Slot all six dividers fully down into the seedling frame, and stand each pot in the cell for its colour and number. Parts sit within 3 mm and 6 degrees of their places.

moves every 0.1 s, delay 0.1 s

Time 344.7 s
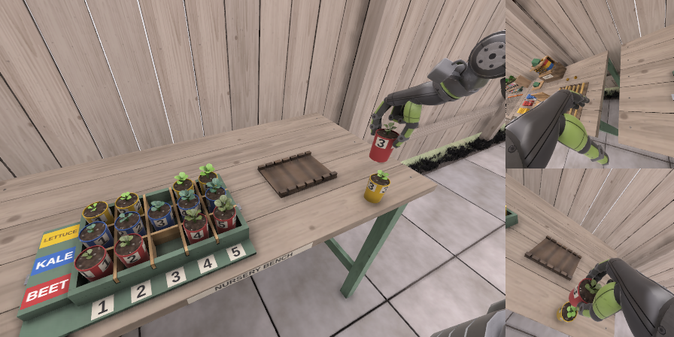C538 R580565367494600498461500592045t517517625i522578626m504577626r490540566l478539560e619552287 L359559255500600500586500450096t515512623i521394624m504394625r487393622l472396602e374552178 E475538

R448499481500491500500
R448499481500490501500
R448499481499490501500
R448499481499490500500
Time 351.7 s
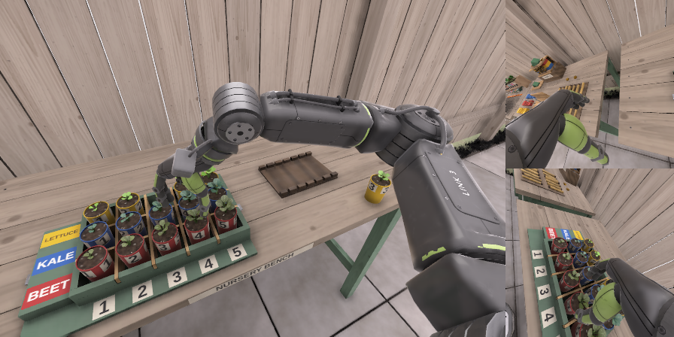C538 R470579327497600494408500538067t515506624i523588625m507588625r490540566l478539560e568545332 L360560255500600500586500450096t515512623i521394624m504394625r487393622l472396602e374552178 E475538

R550500516500505500500
R550500517500505500500
R551500517499504500500
R551499517499504500500e540502470
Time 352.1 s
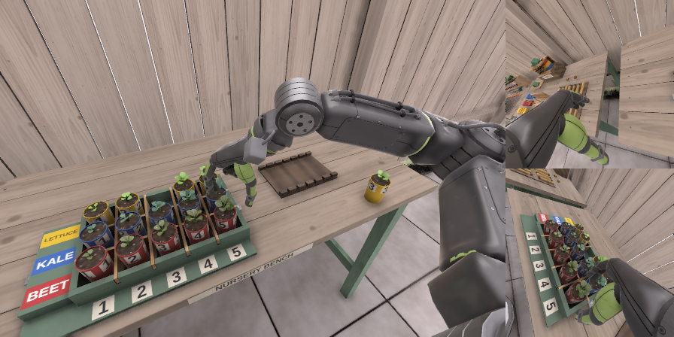C538 R488579333496600494410499544067t515506624i523588625m507588625r490540566l478539560e589549323 L360560255500600500586500450096t515512623i521394624m504394625r487393622l472396602e374552178 E475538

R551500518500505500500
R550500518500505500500
R550500517500505499500
R550499517500504499500
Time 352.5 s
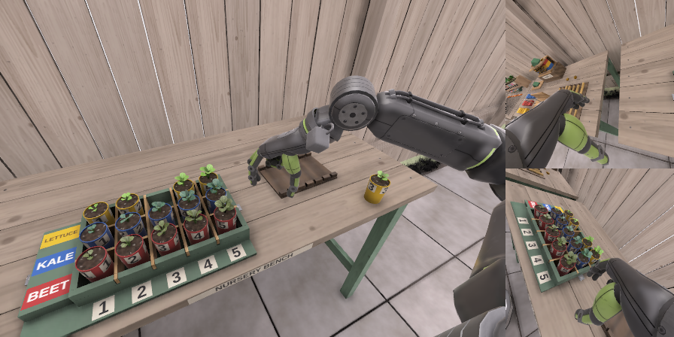C538 R513579341495600494414499551067t515506624i523588625m507588625r490540566l478539560e605551309 L360560255500600500586500450096t515512623i521394624m504394625r487393622l472396602e374552178 E475538

R550499517500504500500
R550500518500505500500
R550500518500505500500
R550499518500504500500
